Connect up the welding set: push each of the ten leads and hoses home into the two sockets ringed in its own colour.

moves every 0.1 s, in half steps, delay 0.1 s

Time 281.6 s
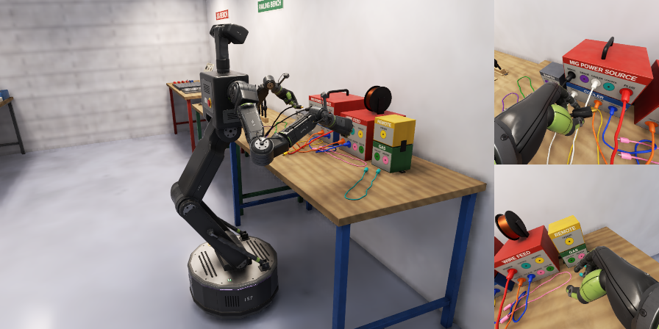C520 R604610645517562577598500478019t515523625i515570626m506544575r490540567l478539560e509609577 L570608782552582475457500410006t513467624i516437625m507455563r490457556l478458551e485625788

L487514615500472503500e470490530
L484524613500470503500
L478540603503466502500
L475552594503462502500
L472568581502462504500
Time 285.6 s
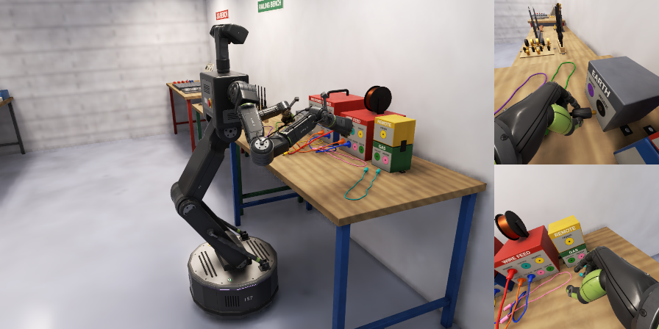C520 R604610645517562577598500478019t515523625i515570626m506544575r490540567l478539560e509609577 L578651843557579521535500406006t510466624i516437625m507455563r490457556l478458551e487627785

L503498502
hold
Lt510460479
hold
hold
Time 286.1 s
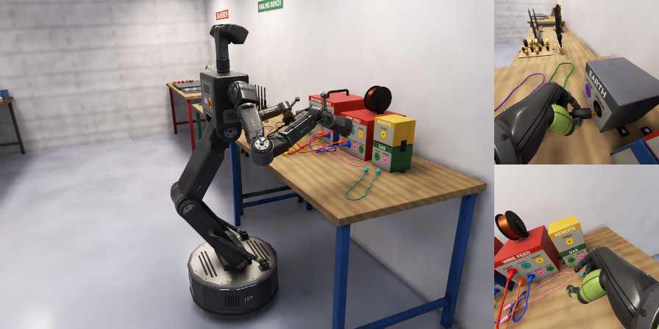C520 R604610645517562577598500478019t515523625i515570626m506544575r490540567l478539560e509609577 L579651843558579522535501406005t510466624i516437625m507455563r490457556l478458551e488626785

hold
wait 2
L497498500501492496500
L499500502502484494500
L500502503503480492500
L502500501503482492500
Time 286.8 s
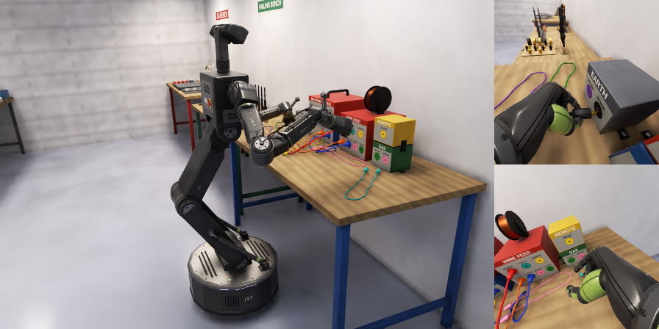C520 R604610645517562577598500478019t515523625i515570626m506544575r490540567l478539560e509609577 L579651844558577526540500408006t510466624i516437625m507455563r490457556l478458551e489626784

L502498501502490494500
L499498502
hold
L497498500500500500500
hold
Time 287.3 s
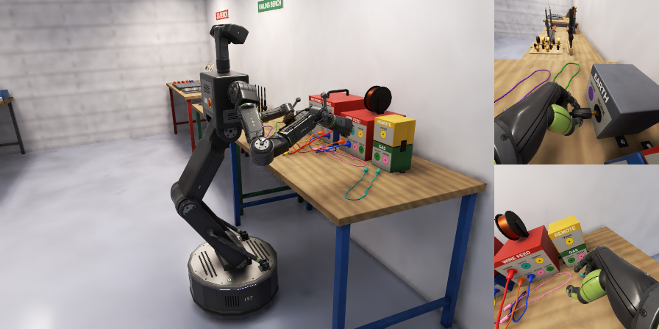C520 R604610645517562577598500478019t515523625i515570626m506544575r490540567l478539560e509609577 L579652844558575532548500412006t510466624i516437625m507455563r490457556l478458551e491626782

hold
hold
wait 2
L498500499500496500500
L501500498501494498500
L504500498501496498500
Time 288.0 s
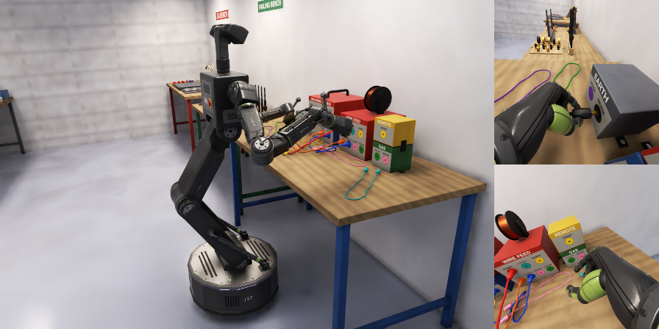C520 R604610645517562577598500478019t515523625i515570626m506544575r490540567l478539560e509609577 L580652844558575533549500413006t510466624i516437625m507455563r490457556l478458551e492626781

L502498501
L503498502
L502496504
L502496501
Le502494507
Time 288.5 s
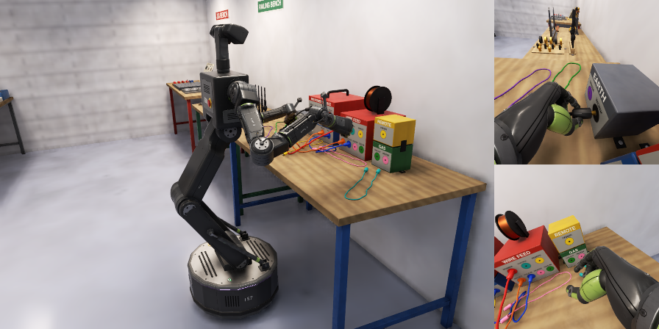C520 R604610645517562577598500478019t515523625i515570626m506544575r490540567l478539560e509609577 L581652844558574534551500414005t510466624i516437625m507455563r490457556l478458551e494625781

hold
L499500502500500500500
hold
hold
hold
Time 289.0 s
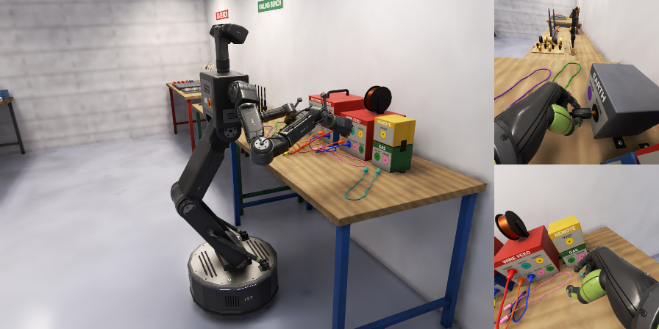C520 R604610645517562577598500478019t515523625i515570626m506544575r490540567l478539560e509609577 L581652844557574534551500414005t510466624i516437625m507455563r490457556l478458551e494625782

hold
L502498501
L503498502
L508498503
L510498503
L513498502
L516498502
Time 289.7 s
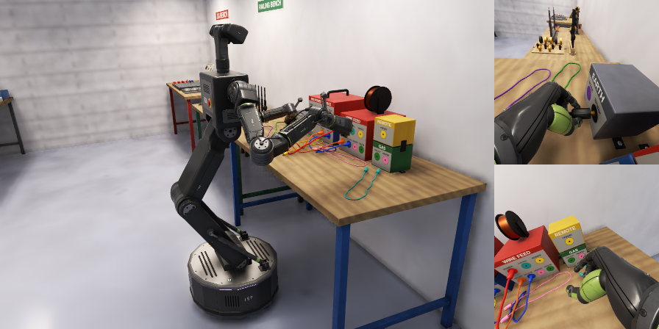C520 R603610645517561577598500478019t515523625i515570626m506544575r490540567l478539560e509609577 L582652844557575534551500414005t509466623i516437625m507455563r490457556l478458551e495624782

L514498501
hold
hold
L511498498t513462480i508541478
L515496496
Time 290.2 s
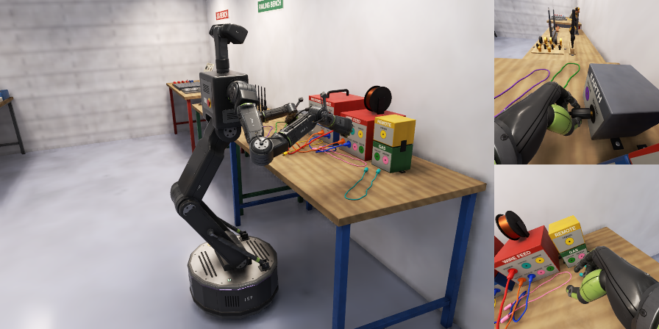C520 R603610645517561577598500478019t515523625i515570626m506544575r490540567l478539560e509609577 L583652845557575534551500414005t508465623i516436625m507455563r490457556l478458551e497623782

L520496497
L521498498
L521498498
L520498500t512463481
hold
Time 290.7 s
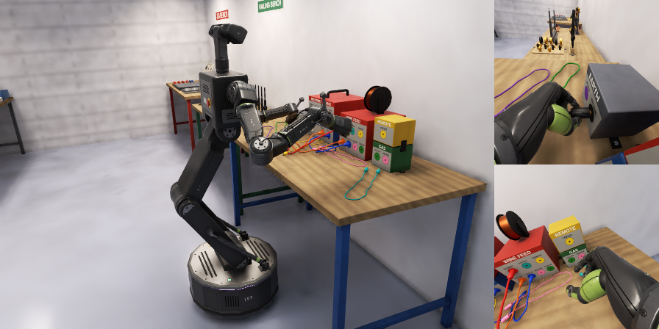C520 R603610645517561577598500479019t515523625i515570626m506544575r490540567l478539560e509609577 L584652844556575535552501414004t508463622i515434625m507455563r490457556l478458551e498622781

hold
L520500500
L523500499
L528500499
L530498500
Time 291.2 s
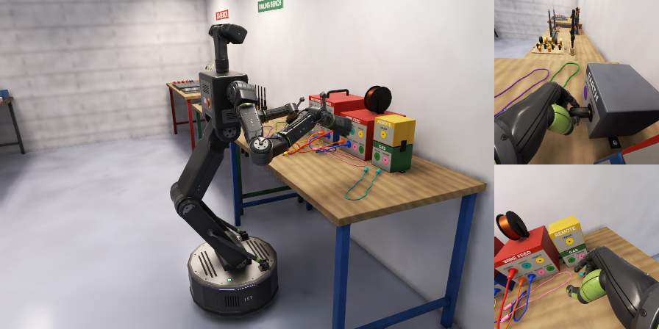C520 R603610645517561577598500478019t515523625i515570626m506544575r490540567l478539560e509609577 L584652844556575535552500415002t506461622i515432626m507455563r490457556l478458551e499622781

L527498500
hold
hold
L517498500t516462477i511551471
L512498501t513469484i509542481
L506498502t504489496i502516496
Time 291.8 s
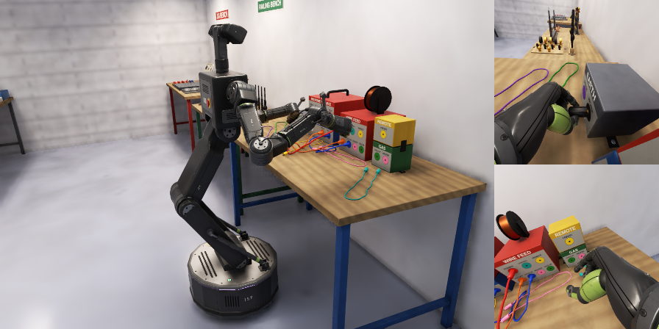C520 R603610645517561577598500478019t515523625i515570626m506544575r490540567l478539560e509609577 L585652844557575535552500415001t504459621i514431626m507455563r490457556l478458551e500621781

L502498501t500502500i500499500
L502498501t500504500i500497500
L500498500t501505501i500496500
L493500500499504502500t507514502i501495499m500501505r500500503l500502504
L484502501498506503500t511516503i501500500m500501506r500501504l500501503
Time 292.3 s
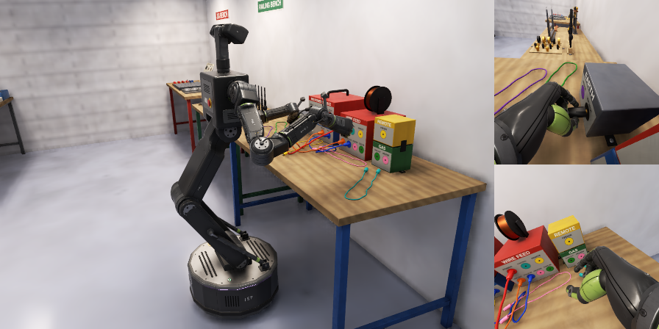C520 R604610645517562577598500478019t515523625i515570626m506544575r490540567l478539560e509609577 L586651844558574534550500414007t503464621i514427626m507455563r490457556l478458551e499622781

L474504501497512508500t510511502i501504500m500500506r500502507l501502506
L466506499494518511500t505503501i500505500m500500506r500501504l501501503
L463508500495520514500m500500505r500500503l500500502
L470506500496518512500m500500502r500500502l500500502
L482502501498512506500m499500502r500500502
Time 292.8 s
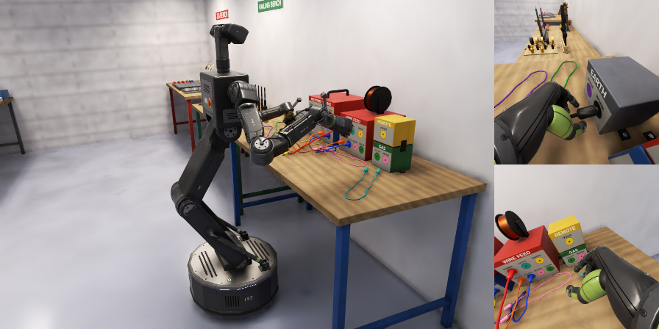C520 R604610645517562577598500478019t515523625i515570626m506544575r490540567l478539560e509609577 L579653844555580524539500408019t514477624i515429626m507456572r490459563l478461556e490625784

Lr500500502
Lm500500502r500500502l500500502
Lt501495500i500506500r500501502
Lt501489500i501512500r500501501l501500501
hold
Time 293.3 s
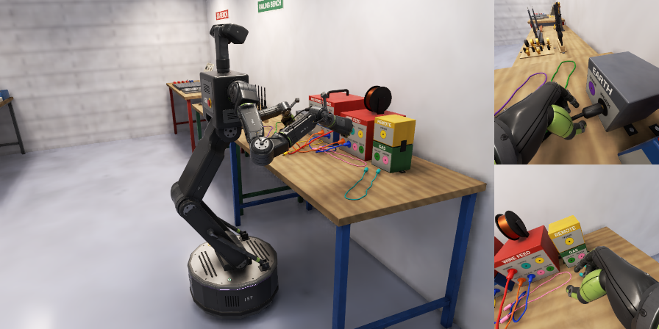C520 R604610645517562577598500478019t515523625i515570626m506544575r490540567l478539560e509609577 L577654844554582520534500406017t515475624i515431626m506457574r490459566l478461559e487626785

Lt501495499i501507498r500500499
Lt502479492i504521491m500500497r500500497l500500498
Lt500498500i500501500m499500500r499500500l500501500
Lt499504502i498494503m500500501r500500501l500500501
Lt500486495i500512495m500500499r500499500l501500500
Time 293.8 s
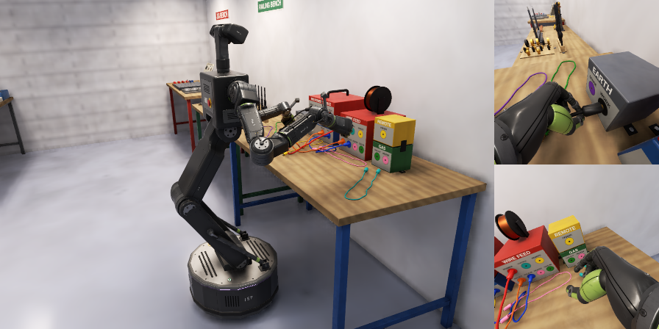C520 R604610645517562577598500478019t515523625i515570626m506544575r490540567l478539560e509609577 L577654844554582520534500406000t516463623i518446623m506456573r490460565l479461558e487626785

Lt504465483i506533481m500500497r500500497l500500497
Lt505461478i508536477r500500497l501500497
Lt504470485i506526485m500500497r500500497l501500497
L499494502t503477490i504519491m500500497r500500497l501499498
L500490503t503476489i504521490m500500497l500500498
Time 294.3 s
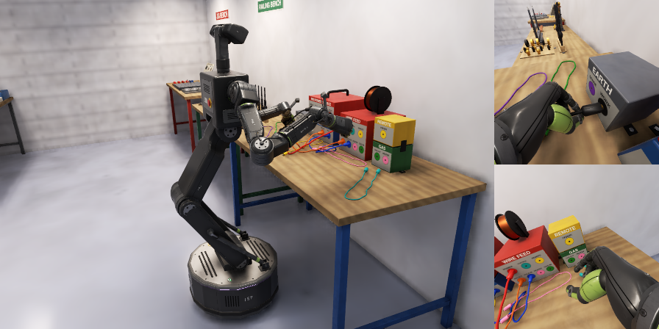C520 R604610645517562577598500478019t515523625i515570626m506544575r490540567l478539560e509609577 L577654844554582520535500406000t515461623i517449623m506456571r490460563l479461556e487626785

L503490502t503474488i504523488m500500497r500500497l500500498
L506494502t504469484i506527484m500500497l500500498
L510496503t505464480i507531480m500500497r500499497l500499498
L512496504t506461477i508535476m500500497l500499498
Lt507458473i509538472m500500497
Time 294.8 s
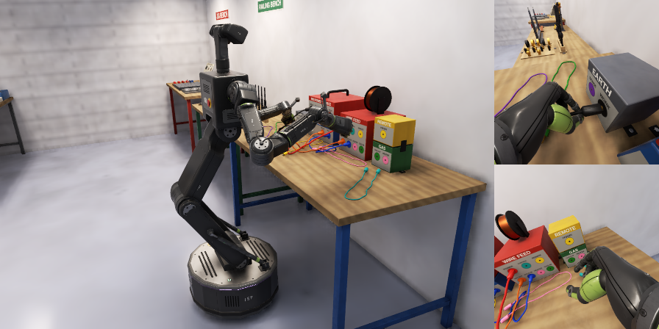C520 R603610645517561577598500479019t515523625i515570626m506544575r490540567l478539560e509609577 L577653844553582520535500406000t515461623i517449623m506456566r490460559l479460553e489625785

Lt507458472i509538471m500499498r500499499l500499499
Ll500499499
Lm500499499
L510496503r499499499
L512496501t507460473
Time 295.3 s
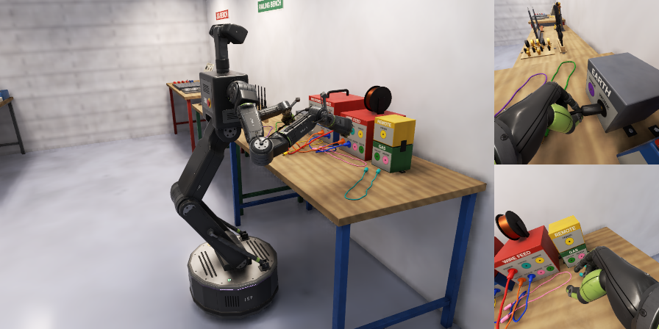C520 R603610645517561577598500478019t515523625i515570626m506544575r490540567l478539560e509609577 L577653844553582520535500406000t515459622i517448623m506455563r490459557l478459551e489625785

L514496498r499499499
L517496500r500499499
L520496503
L525496503500502497500
L528494503500502497500
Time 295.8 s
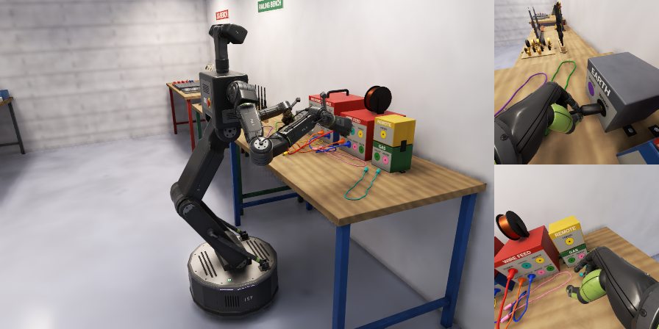C520 R603610645517561577598500479019t515523625i515570626m506544575r490540567l478539560e509609577 L577653844553582520535501406000t515458621i517447623m506455563r490457556l478458551e490625785

Lt507461474
hold
hold
L519496501
L513498500
L517500500
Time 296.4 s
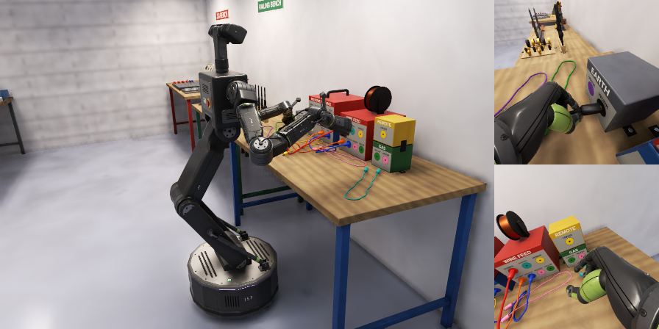C520 R603610645517561577598500478019t515523625i515570626m506544575r490540567l478539560e509609577 L578653844553583520536500407000t515457621i517447623m506455563r490457556l478458551e490625785

L522500501
L528496503
L532494504
L530494503
hold
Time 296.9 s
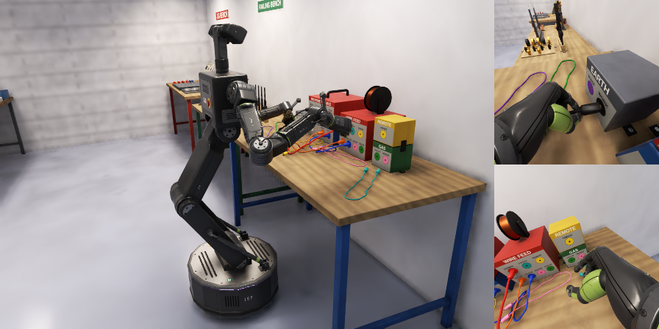C520 R603610645517561577598500479019t515523625i515570626m506544575r490540567l478539560e509609577 L578654844552583520536500407000t515457621i517447623m506455563r490457556l478458551e491624785

hold
hold
hold
R514510501497502500500 L516494502e502496507
R531522498496504502500 L509494502
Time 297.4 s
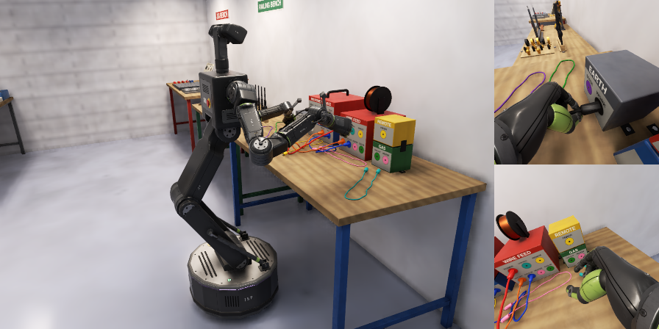C520 R603610645517562577598500478019t515523625i515570626m506544575r490540567l478539560e509609577 L579654843553583520536500407000t515457621i517447623m506455563r490457556l478458551e492624784

R556540494493508502500 L502496501
R574556490490510503500 L497496500t507462476i509540473
R585570486490510503500 L497496500t505473486i506529484m500500502r500501502l500501501
R589578481490512503500 L496494499t501500499i501503498m500502507r500502507l501501503
R591578481489512502500 L490486497t500520503i498483503m500501507r500502506l501502507
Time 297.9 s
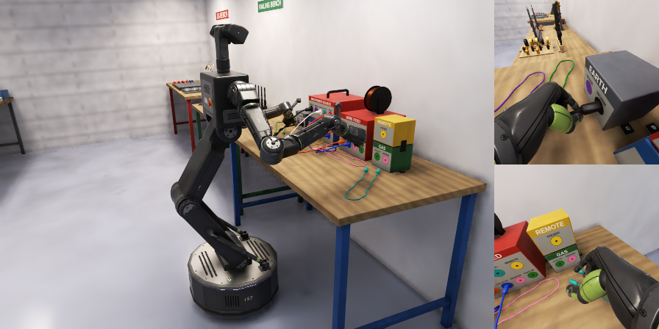C520 R622625642521567571596501471019t515523625i515570626m506544575r490540567l478539560e519610581 L579654843554582520535500406000t515458622i517447623m506455564r490458557l478459551e489625785

R595574486488512503500 L476474492t500523503i498478503m500501508l500501505
R592574496489512504500 L453452486t500521502i498478502m500500505r500500502
R582574506490510503500 L439440478500502500500t500508500i500492500r500500502l500500502
R553574512 L443426476500512497500t500501500m500500502r500500502l501501502e446508520
R524570515 L456420475502522494500t500496500i500505500r500500503e445500527
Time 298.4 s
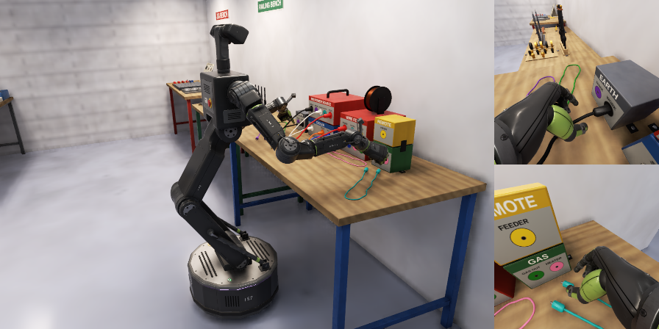C520 R646646639525574562592501462019t515523625i515570626m506544575r490540567l478539560e536616597 L569643839555582519533500406026t515481624i515424625m506456573r490459564l478461558e482628786

R506552512498502499500 L483424475503538490500t501487498i501509498m500500499r500500501l501500500
R500532507 L506436475501552486500t500497500i500504500m499500500r500500501l500500501
R499514504 L502444467499558484500t500487497i501513497m500500499r500500499l500499500
L482448457499556484500t499503501i499498501m500500501r500500501l500500501
L462450450497554483500t499505501e413482530
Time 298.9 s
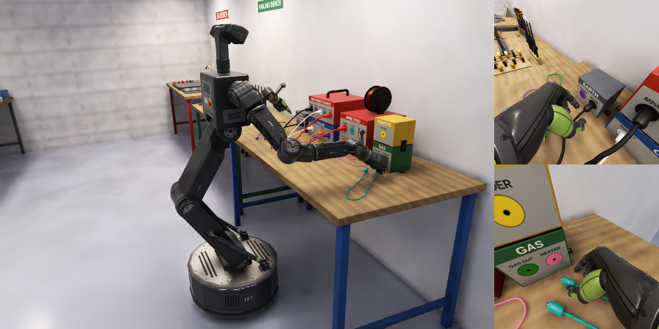C520 R649657641526574562592500461019t515523625i515570626m506544575r490540567l478539560e538619604 L566625830567574494492500400009t515469623i516436624m506457573r490460565l479461559e467626794

L450454446495554484500
L440458446495550486500
L435462450494546488500
L439470458493538490500
L449478468493530492500
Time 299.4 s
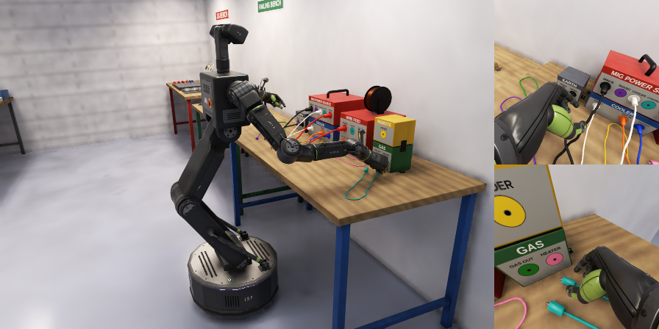C520 R648656641526574561592500461019t515523625i515570626m506544575r490540567l478539560e538619604 L552614815566565461449500414019t514477624i515430625m506456574r490460566l479461560e444621800

L465486479496520495500
L480490487497512498500
L489496492498506499500
hold
hold
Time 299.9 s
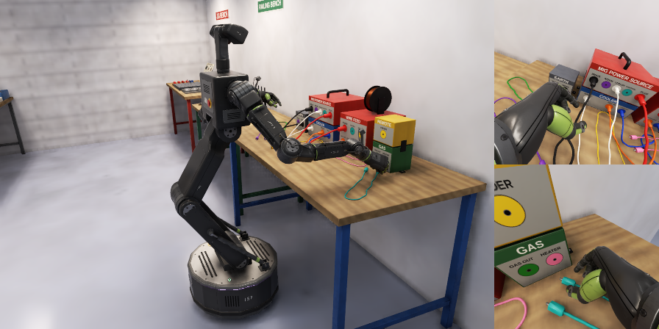C520 R649657641526574561592500461019t515523625i515570626m506544575r490540567l478539560e539619604 L545611810562561451438500422019t514477624i515430625m506456574r490460566l479461560e434618799

L497498500
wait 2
R497496498
L497500500
hold
R498498499
L498498499
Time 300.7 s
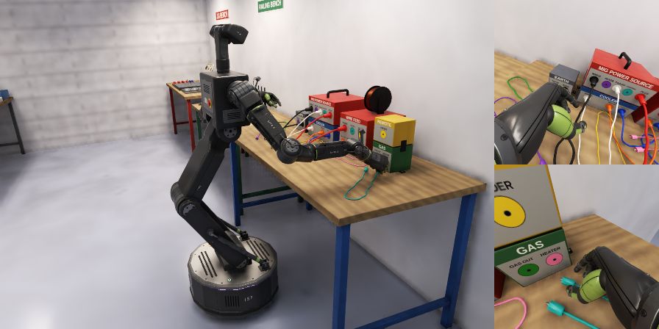C520 R648656641526574561592500461019t515523625i515570626m506544575r490540567l478539560e538619604 L545611811562561451438500421019t514477624i515430625m506456574r490460566l479461560e434618799

hold
R499498502500502500500t500505499i500495499m500500499r500500499
R499498502500506500500t501514497i502486497m500500497r500500497l501501498
R498500503500506500500t500507499i501493499m500500499r500500499l500500499
R496500505500506500500t501514496i502488496m500500498r500500498l500500498
R496500505500508500500t499494502i498507502m500500502r500500501l500500501
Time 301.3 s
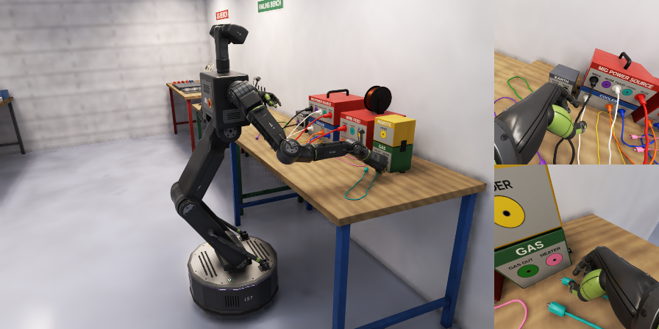C520 R648657642528575561591500458004t516533623i516560624m506544573r490540565l479539559e538620605 L545611811562561451438500422019t514477624i515430625m506456574r490460566l479461560e434618799

R498500506501508498500i498508502
R498500506501506498500r500500502
R498502506500506500500
R499506504i500501500
R500508503500502500500
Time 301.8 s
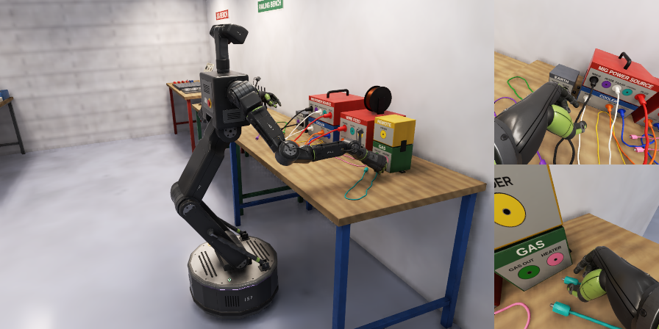C520 R648658643532574559588500452013t515527625i515566625m506544575r490540566l479539560e537623607 L545611811562561451438500422019t514477624i515430625m506456574r490460566l479461560e434618799

R499508502
R499508502
R498510499
R498510499
R498510499
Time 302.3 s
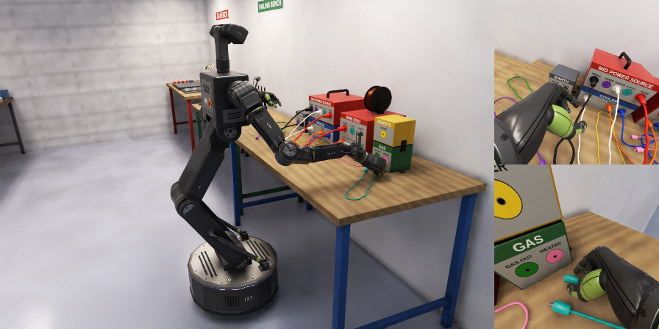C520 R648661644532574559588500452014t515527625i515566625m506544575r490540566l479539560e537624609 L545611811562561451438500422019t514477624i515430625m506456574r490460566l479461560e434618799

R499510502
R499508502
R498498499
Rt499500499
hold
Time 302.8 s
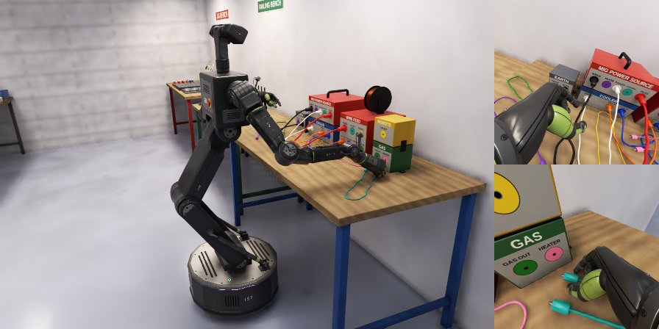C520 R648662644532574559588500452013t515527625i515567625m506544575r490540566l479539560e537624610 L545611811562561451438500422019t514477624i515430625m506456574r490460566l479461560e434618799

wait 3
Rt500503500i500496500
hold
Rt500503501i500495500
Rt500503501i500495500
Rt500504500i501495500
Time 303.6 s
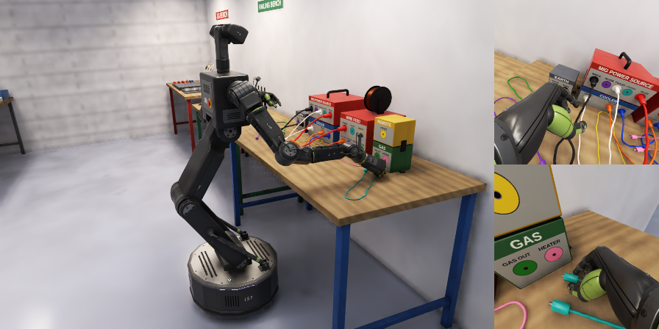C520 R649662644532574559588500452009t515530624i515563625m506544574r490540566l479539560e537624610 L545611811562561451438500422019t514477624i515430625m506456574r490460566l479461560e434618799

Rt500505500i501495500
Rt500508498i501493498
Rt501521493i503480492m500500497r500500497l500500498
Rt503532486i505470485l501500497
Rt502524491i504478490m500500497r500500497
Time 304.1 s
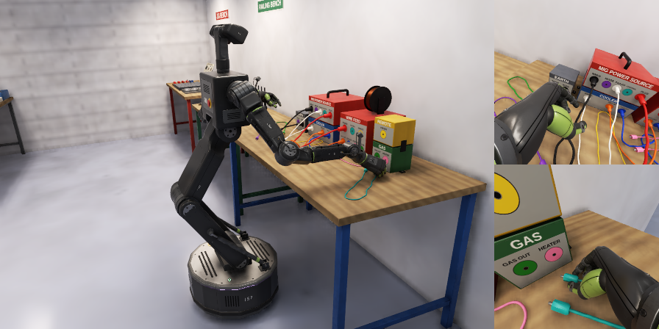C520 R649662644532574559588500452004t516532625i516559626m506544574r490540566l479539559e537624609 L545611811562561451438500422019t514477624i515430625m506456574r490460566l479461560e434618799

Rt501516495i503484494m500500497r500500497l501501497
Ri501484493m500500497r500500497
Rm500500497r500500497l500500498
R497498500t502515494m500500497r500500497l500500498
hold
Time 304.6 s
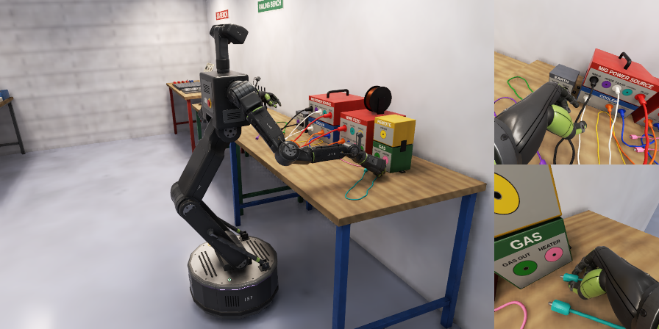C520 R649662644532574559588500452004t515533624i517559625m507544569r490540561l479540555e537624609 L545611811562561451438500422019t514477624i515430625m506456574r490460566l479461560e434618799

R498496499i502484494m500500497r500501497l500501498
R497482498
R492462494500502500500t503516495m500500497l500501498
R482436487498510499500
R474412478497518500500m500501498r500501499l500501499
